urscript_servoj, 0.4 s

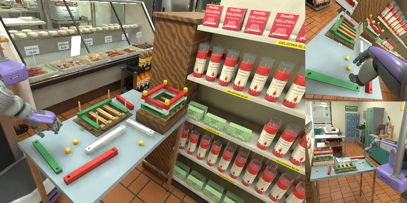R joints 20 86 79 38 -81 -85, 617 -89 128, 1 1 -100, 50 87 1, 34, tips 14 23 122, 23 72 123, 6 72 123, -8 31 78, -18 32 70. Torso joints 704. Base. Camera 1197 -479 656, -29 81 -50, 92 39 9
servoj([0.3576, 1.5044, 0.079, 0.6579, -1.4203, -1.4831])
rq_move(162)
set_thumb([0.014, 0.023, 0.122])
set_index([0.023, 0.072, 0.123])
set_middle([0.006, 0.072, 0.123])
set_ring([-0.008, 0.031, 0.078])
set_little([-0.018, 0.032, 0.070])
set_torso([0.704])
set_base([0.000, 0.000, 0.0000])

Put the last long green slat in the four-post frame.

servoj([0.4006, 1.4031, 0.106, 0.6482, -1.4997, -1.7511])
rq_move(161)
set_thumb([0.015, 0.022, 0.122])
set_ring([-0.008, 0.031, 0.077])
set_base([0.000, 0.000, -0.0002])
